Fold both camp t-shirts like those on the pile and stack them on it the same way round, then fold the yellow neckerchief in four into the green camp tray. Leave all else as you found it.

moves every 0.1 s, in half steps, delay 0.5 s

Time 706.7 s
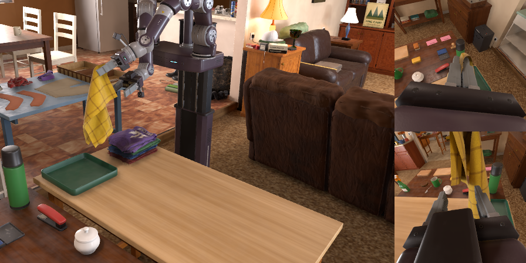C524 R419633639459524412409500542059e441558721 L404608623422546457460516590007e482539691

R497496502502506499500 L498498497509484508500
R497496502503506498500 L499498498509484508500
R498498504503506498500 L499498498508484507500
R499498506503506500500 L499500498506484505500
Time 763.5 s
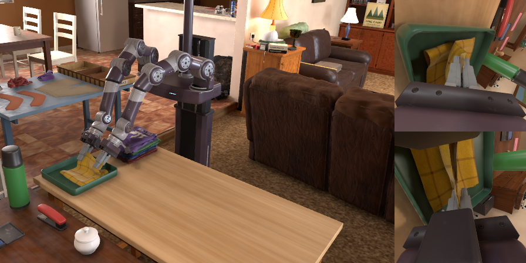C524 R371719642464569437459428444007e409625718 L395719624452569446459428444007e453622681

R488472487492500506500 L488474484494500505500
R487472485494500505500 L489474486494500505500
R488474484494500505500 L489474486495500506500
R488476484494498505500 L488474484495500506500
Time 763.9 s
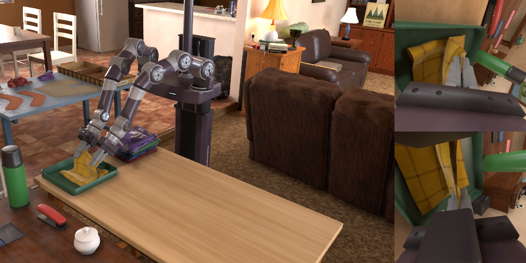C524 R368713637462566435461425447007e408623718 L392713620449565444461425447007e454620680

R488476484492498503500 L490476483494500505500
R488478484492500503500 L487478482494500505500
R487478482494500505500 L486478481494500505500
R486480481494500505500 L489480481494500505500
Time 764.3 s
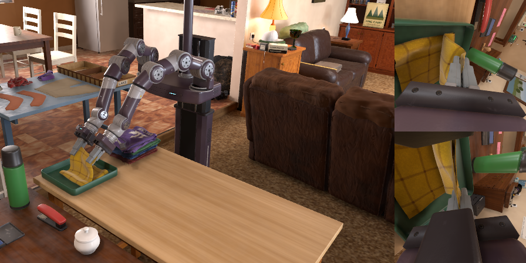C524 R365708634460562432463422450007e407622718 L389709617447562442463421450007e454619680

R484484482494500505500 L486482481494500505500
R484488482495500504500 L486488481495500504500
R486498481 L485496479
R487502482498500501500 L486500481
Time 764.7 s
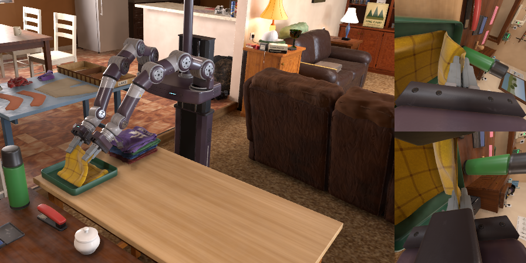C524 R362703630459557429466418454007e407623718 L386704612445557439466418454007e454620679

R493502490 L493502490
R499498498 L499498498
hold
hold
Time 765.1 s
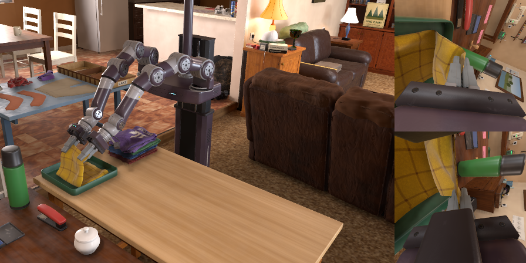C524 R358701625458553427468416457007e406625717 L383701608443553437468415457007e454622678

hold
hold
hold
hold
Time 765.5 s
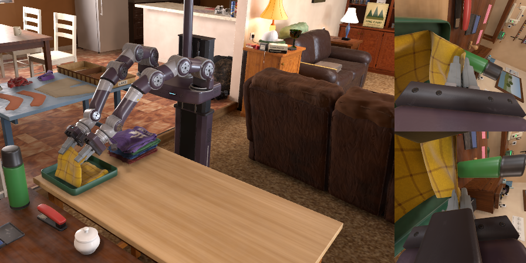C524 R357701623457553427468415457007e405629716 L381702605443553437469415457007e454626678

R502498503
hold
hold
hold
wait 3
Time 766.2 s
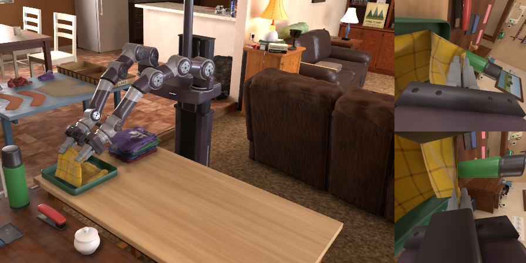C524 R357701623457553427468415457007e405629716 L381702605443553437469415457007e454626678

hold
hold
hold
hold
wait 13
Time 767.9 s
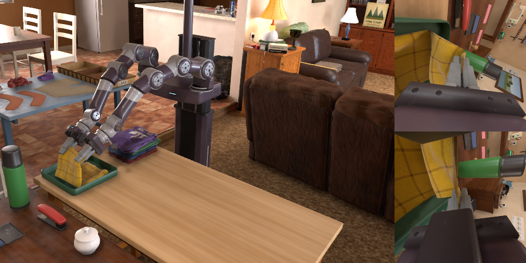C524 R357701623457553427468415457007e405629716 L381702605443553437469415457007e454626678

hold
hold
hold
hold
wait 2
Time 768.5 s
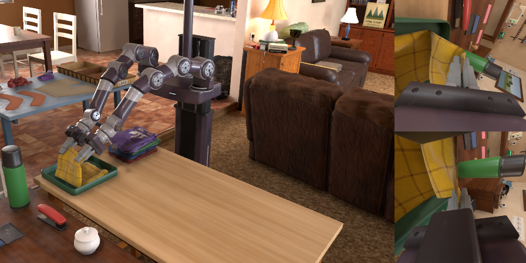C524 R357701623457553427468415457007e405629716 L381702605443553437469415457007e454626678

hold
hold
hold
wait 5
R506504508502500499500 L506506508
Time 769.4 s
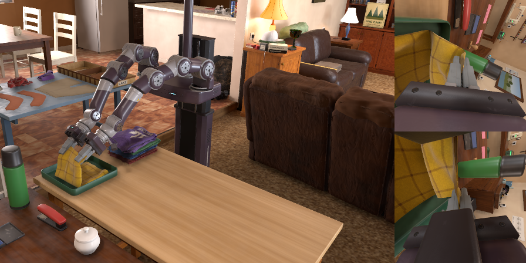C524 R357701623457553427468415457007e405629716 L381702605443553437469415457007e454626678

R512512516503500498500 L511514514502500499500
R513516518503500498500 L513516518503500498500
R513514518503500498500 L513514518505500496500
R513516518503500498500 L515516517505500496500
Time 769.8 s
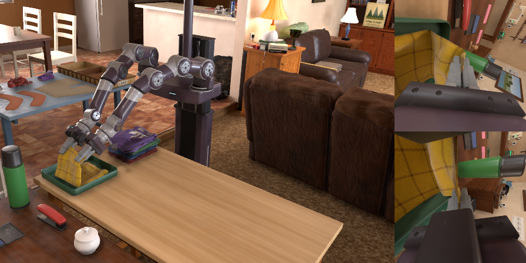C524 R357701623457553427468415457007e405629716 L381702605443553437469415457007e454626678

R512516516503500498500 L515516517503500498500
R513518518505500496500 L512516516503500498500
R513516518505500496500 L512518516505500496500
R510516517505500496500 L515518517506500495500
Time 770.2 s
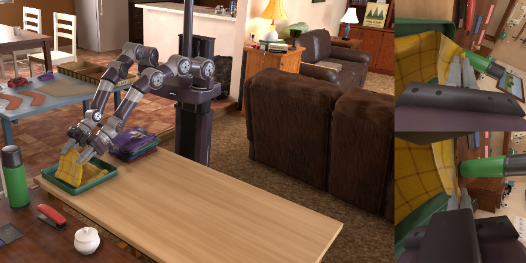C524 R359705626458555428467417455007e406628716 L383705608444555438468417456007e454626678

R510516517506500495500 L515516517505500496500
R512516516508500497500 L512516516505500496500
R513516518506500498500 L513518518505500494500
R511518519505500496500 L513518518504500495500
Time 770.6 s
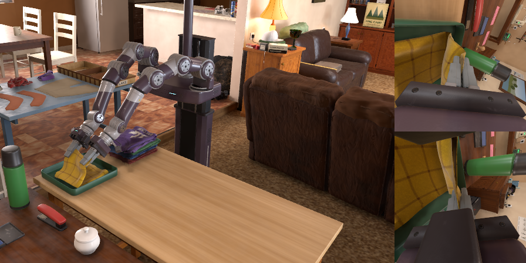C524 R361708629459558429466419453007e406628717 L385708611445558439466418453007e454625679

R510516517505500496500 L512516516505498496500
R513516518505500496500 L513516518505498496500
R513516518505500496500 L515516517505500496500
R513516518506502495500 L515516517506500495500
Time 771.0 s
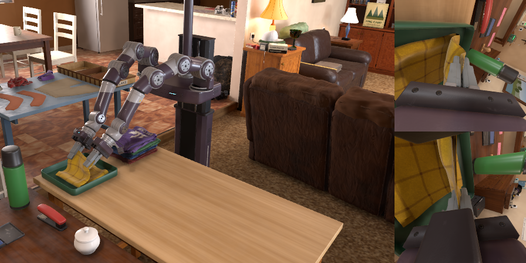C524 R363712632461562432463422450007e406628716 L388713614447562442464421450007e454625679

R514516519506502495500 L513516518506500495500
R513514518505500496500 L513514518505500496500
R513514518505500496500 L513514518504500495500
R513514518505500496500 L513516518504500495500
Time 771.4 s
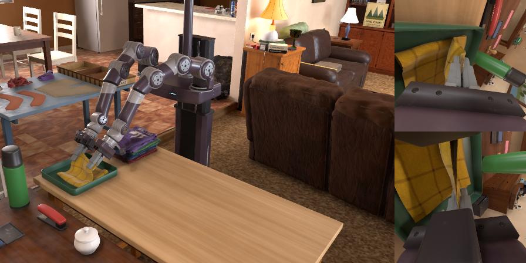C524 R366717635462566435462425447007e407628717 L390717618449566444461425447007e453625680

R512514516503500498500 L513514518503500498500
R508508511 L508508511
hold
hold
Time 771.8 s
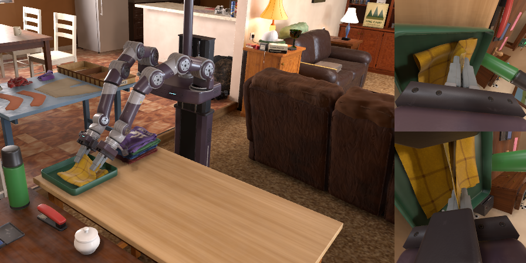C524 R368720639464569438459428444007e407628717 L393721621451569447459428444007e454625680

hold
hold
hold
hold
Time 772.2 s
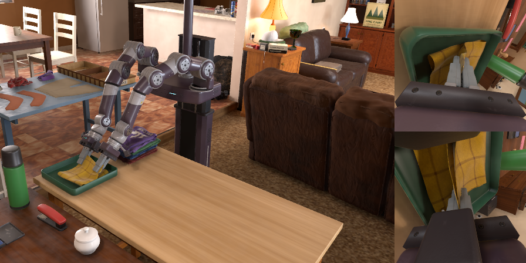C524 R371724642465572440457430442007e408629717 L395724624453571448458430442007e453626680

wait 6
R501496504503500500508 L504496502502500499507
R501494504503500500511 L505494504502500499511
R502492503 L504494505
R505494506500500500515 L505494506500500500503
R506494508 L506494508
R506494508 L506494508500500500503
R506494508 L506492508
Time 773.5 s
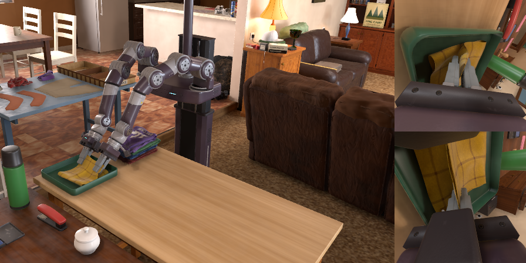C524 R371724642465572440458431442007e408628717 L395724624453572449457431442014e453626680

R507494510500500500503 L507492510
R509492513498500501500e507500512 L508490511498500501500
R511490514 L511490514
R510488517 L511490514498500501500
